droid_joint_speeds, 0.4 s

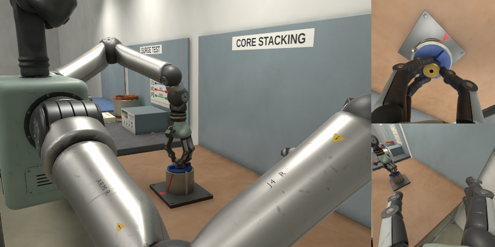R joints -2 70 38 96 -74 33 147, 527 -444 301, 61 72 -33, 75 -66 -4, 126, tips 0 -75 145, 23 74 147, 0 74 147, -23 74 147. L joints 122 25 -121 105 -67 23 109, 518 127 135, 1 1 -100, -52 85 0, 29, tips 0 21 144, 23 -9 143, 0 -26 147, -23 -10 144. Torso joints 715. Base. Camera -37 -800 499, 52 83 -21, 85 -53 -1

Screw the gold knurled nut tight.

[0.00, 0.00, 0.01, 0.00, -0.01, 0.00, 0.00, 0.00, 0.000, 0.000, 0.000, 0.000, 0.000, 0.000, 0.000, 0.000, 0.000, 0.000, 0.000, 0.000, 0.16, -0.08, -0.22, 0.04, 0.23, 0.10, -1.79, 0.89, 0.000, -0.002, 0.000, 0.000, -0.001, 0.002, 0.000, 0.011, -0.003, 0.000, 0.000, 0.000, -0.002, 0.000, 0.000, 0.000]
